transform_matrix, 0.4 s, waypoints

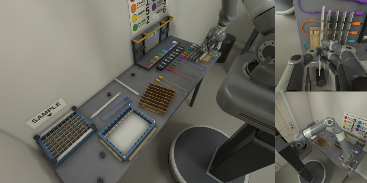R 359 -474 876, 15 -2 -99, 98 -10 16, 0, tips 0 -11 175, 30 10 178, 0 10 178, -30 10 178. Base. Camera 165 565 1556, 43 -47 -77, -79 -61 -7
matrix: 0.099 0.983 0.155 0.359 0.995 -0.097 -0.019 -0.474 -0.004 0.156 -0.988 0.876; gripper: 0.000; thumb: 0.000 -0.011 0.175; index: 0.030 0.010 0.178; middle: 0.000 0.010 0.178; ring: -0.030 0.010 0.178
base: 0.000 0.000 0.000

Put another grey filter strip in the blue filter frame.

matrix: 0.099 0.983 0.153 0.359 0.995 -0.098 -0.016 -0.474 -0.001 0.154 -0.988 0.894; thumb: 0.000 0.002 0.169; index: 0.030 0.003 0.175; middle: 0.000 0.003 0.175; ring: -0.030 0.002 0.175
